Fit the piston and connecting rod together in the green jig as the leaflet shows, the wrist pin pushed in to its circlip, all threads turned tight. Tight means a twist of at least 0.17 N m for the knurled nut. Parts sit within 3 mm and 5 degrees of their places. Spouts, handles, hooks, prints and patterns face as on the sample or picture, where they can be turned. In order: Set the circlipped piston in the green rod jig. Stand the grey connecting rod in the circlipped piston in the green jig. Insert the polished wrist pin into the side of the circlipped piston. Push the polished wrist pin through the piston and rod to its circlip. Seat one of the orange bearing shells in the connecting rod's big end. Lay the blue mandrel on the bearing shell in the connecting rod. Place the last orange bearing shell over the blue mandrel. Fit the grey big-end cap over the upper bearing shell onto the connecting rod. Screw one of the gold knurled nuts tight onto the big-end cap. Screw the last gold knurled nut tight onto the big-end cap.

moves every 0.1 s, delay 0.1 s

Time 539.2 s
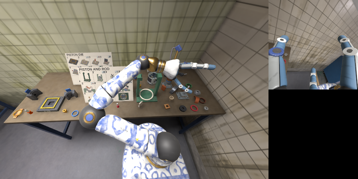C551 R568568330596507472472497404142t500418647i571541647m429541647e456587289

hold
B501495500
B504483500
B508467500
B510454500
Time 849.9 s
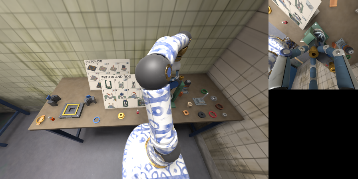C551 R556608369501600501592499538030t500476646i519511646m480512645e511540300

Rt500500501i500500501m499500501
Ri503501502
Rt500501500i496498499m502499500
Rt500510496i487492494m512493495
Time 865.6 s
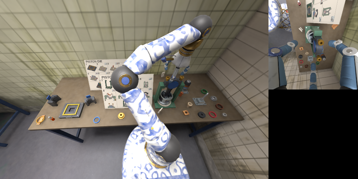C551 R556589353500598522542480588107t500438647i553531647m447531647e486553302

R501496462514500501500t500483499i516509499m484509499e485499473
R501496470511500500500e489500482
R501497479508500500500t500494500e493500488
R501499489504500500500i501501500
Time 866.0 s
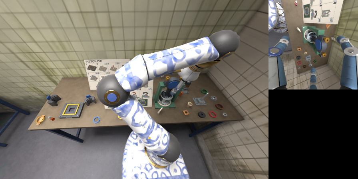C551 R557587339499591541542463583142t500419646i571541646m429541646e481553293

hold
R500500500
hold
hold
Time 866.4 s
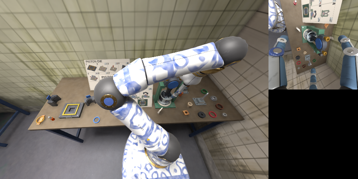C551 R557587337499590543542461582142t500417647i571541646m429541646e481553292

hold
hold
hold
hold
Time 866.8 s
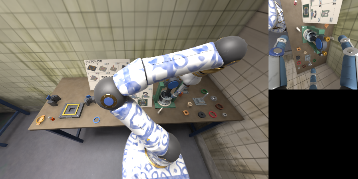C551 R557587337499590543542462582142t500417647i571541646m429541646e481553292

hold
hold
hold
hold
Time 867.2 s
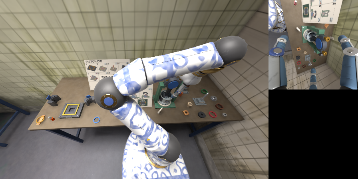C551 R557587337499590543542462582142t500417647i571541646m429541646e481553293

done
